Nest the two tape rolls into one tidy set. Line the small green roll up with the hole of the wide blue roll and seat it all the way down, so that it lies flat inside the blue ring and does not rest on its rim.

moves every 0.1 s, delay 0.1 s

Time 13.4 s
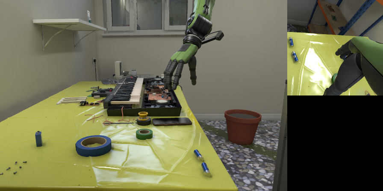C512 R533531437500600500427500432096t515488623i521606624m504606625r487607622e572438508

hold
Rm500498500
Ri498500500m500481499r500489501
Ri496500500m500456485r500458494
Ri495500500m502445462r502437467
Rm502460457r503451448
Ri498500500m502484470r502479458
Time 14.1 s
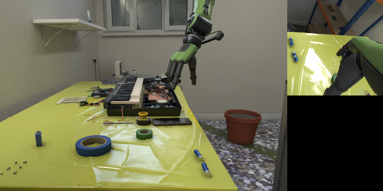C512 R533531437500600500427500432072t515488623i516604624m506545585r490540580e572438508

Rr501497480
Rm500499494r500499493
Rt500501500i500499500m500500495r500500495
R495501501500501500500t500509501i500491501
R487503504499503501500t500514501i500488501
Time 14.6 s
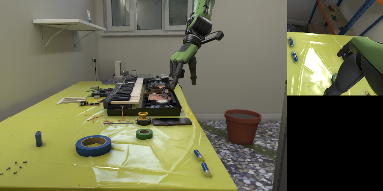C512 R533531437500600500426500433067t515491624i515602625m506544574r490540567e572438508

R477507506499505502500t500515501i500485501
R470510509498508503500t500513500i500486500
R466511510498509504500t500513500i500487500
R465512509497509504500t500513500i500488500
R467515509497510505500t500512500i500488500
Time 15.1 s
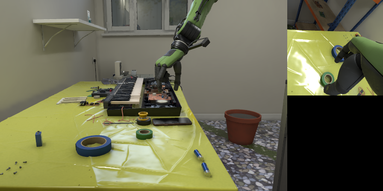C512 R516536442494600496418493444033t515513624i515579625m506544574r490540566e572444505

R468518508497510505500t500510500i500488500
R474518506498509504500t500509500i500495500
R483517503499506503500t500502500i500496500
R492512501499504502500t500503500i499498500
R497505499i500497499
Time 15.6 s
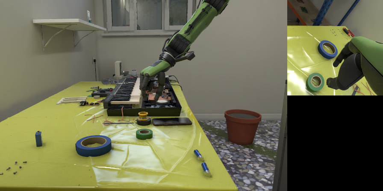C512 R505545445488599494411486456018t515524624i515569625m506544574r490540566e576457498

Rt500507499i500493499m500500498r500501498
Rt500502500i500498500m500500501r500501500
Ri500502501m500500501
R500502500r500500501
R500508500t500499500i500501500e500508500
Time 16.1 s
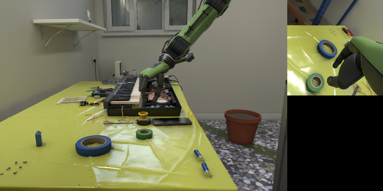C512 R504546445488599494411486456014t515527624i516567626m506544574r490541566e576457498

R500517500e500517500
R500524500e501523499
R499525500i499500500e502525498
R499522500e501522499
R500519500e500520500
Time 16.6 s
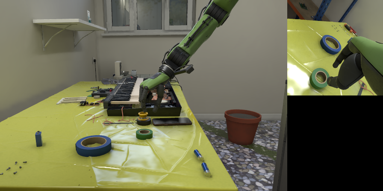C512 R504558445487599494411486457014t515526624i515567625m506544574r490541566e577469497

R501519499e500519500
R501519499e499519501
R500513500e496513504
Re497505504
hold
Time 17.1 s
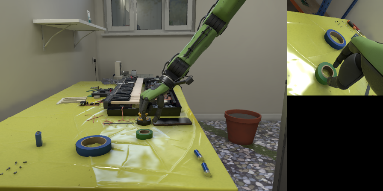C512 R504565445488599494411486456014t515527624i515567625m506544574r490541566e576477498

R501500500500500500500
hold
hold
R499509499500502500500
R499518498500504500500
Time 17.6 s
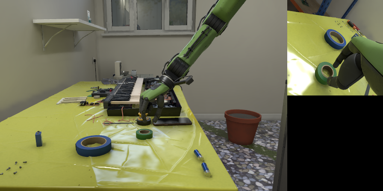C512 R504568445487599494410486458014t515527624i515567625m506544574r490541566e577479497

R500520498500504500500
R500518498
R500514499500501500500
R500510500500501500500
hold
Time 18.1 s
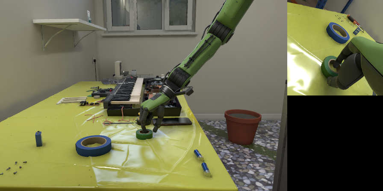C512 R504575444487599494409486461014t515527624i515567625m506544574r490541566e580486490

hold
hold
Rt500505500i500495500
hold
Rt500505500i501495500
Rt500504500i501495500
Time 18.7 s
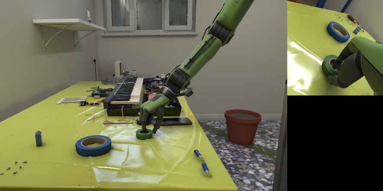C512 R504576444487599494409486462006t515532624i516562626m506544574r490541566e580487490

Rt500504500i501495500
Rt500504500i500495500
Rt500502500i500498500
Rt500504498i500495498
Rt500508497i501491497m500500497r500500497
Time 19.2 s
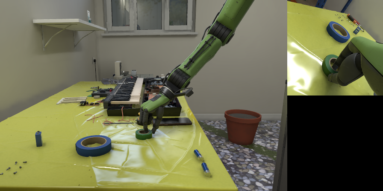C512 R504575444487599494409486462002t515534625i516559626m506544574r490541566e580487490

Rt501511496i502489496
R499496499500501499500m500500497r500500497
R497488497500503499500t501511497i502489496m500500497r500500497
R488483491501507499500m500500497
R475481482501513499500m500500497r500500497
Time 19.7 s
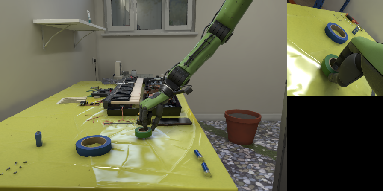C512 R502571443488599495407487467001t515534624i516557625m506544569r490541561e578485491

R464484474501517499500
R459489471501518499500m500500497r500501497
R458493471501517498500
R457495472501516496500
R456496473501515495500t502511497m500500497r500501498
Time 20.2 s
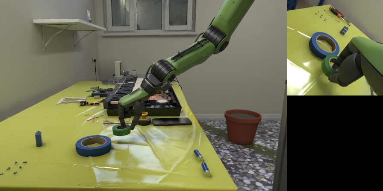C512 R481566428491600501400491498001t515535624i516557625m506544566r490542558e567496469

R456496473500513494500
R462497477499510495500
R471497483499507496500
R483498491
R493498497500501500500
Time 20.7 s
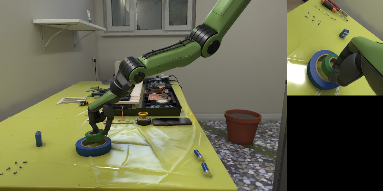C512 R463565417501600501401500515001t515535624i516557625m506544563r490543556e551495446

hold
hold
hold
R499504501500500501500
R498509502499499501500
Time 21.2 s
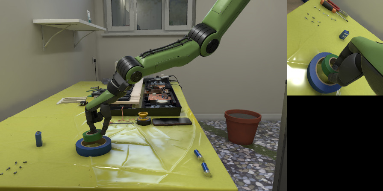C512 R462567417500600500401500514001t515535624i516557625m506544563r490543556e550495445

R499511502500498501500
R499510501500498500500
R499510501500498500500
R499509501
R499507500500499500500
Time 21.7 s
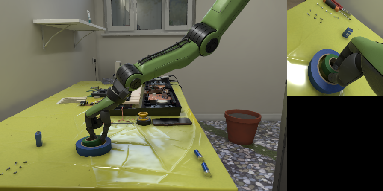C512 R462572418500600500401500511001t515535624i516557625m506544563r490543556e549494443

R499505500500499500500
R500503500
hold
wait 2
Rt501506498i501495498
R499499500t499500500i500499500
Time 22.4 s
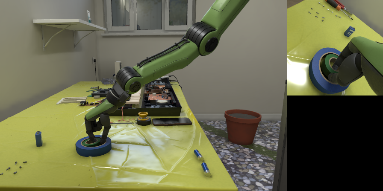C512 R462573418500600500401500510002t515535624i516558625m506544563r490543556e548494441

Rt500498500i500501500
R498498501t500497500i499502500
R498497501500501500500t501496500i500504500
R498496500t500493500i499508500m500500502r500499502
Rt500495500m500499505r500499505
